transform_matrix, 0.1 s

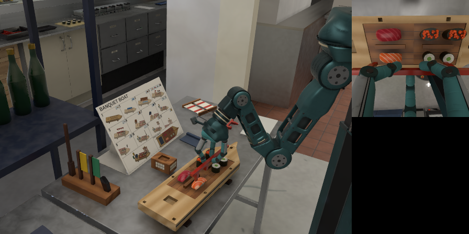R 430 -10 158, 4 -2 -100, -94 -35 -3, 28, tips 0 -29 153, 25 14 153, -9 5 152. Base. Camera 607 962 831, -4 -89 -46, -100 4 2
matrix: 0.345 -0.938 0.041 0.430 -0.938 -0.346 -0.023 -0.010 0.036 -0.031 -0.999 0.158; gripper: 0.028; thumb: 0.000 -0.029 0.153; index: 0.025 0.014 0.153; middle: -0.009 0.005 0.152
base: 0.000 0.000 0.000

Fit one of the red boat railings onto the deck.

matrix: 0.369 -0.928 0.042 0.474 -0.927 -0.371 -0.053 -0.047 0.065 -0.019 -0.998 0.165; gripper: 0.013; thumb: 0.000 -0.027 0.153; index: 0.024 0.014 0.152; middle: 0.001 -0.001 0.147
base: 0.000 0.000 0.001
